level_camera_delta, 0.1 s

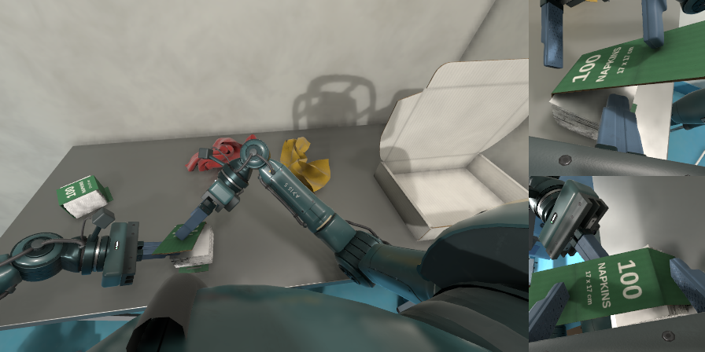R -164 416 258, -70 52 -49, -9 62 78, 110. L -195 447 209, 83 48 28, 33 -1 -95, 0. Base. Camera 1315, 0 72 69, 100 0 0

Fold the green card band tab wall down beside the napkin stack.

R500502497507498498500 L500500500500500501500 B500500500
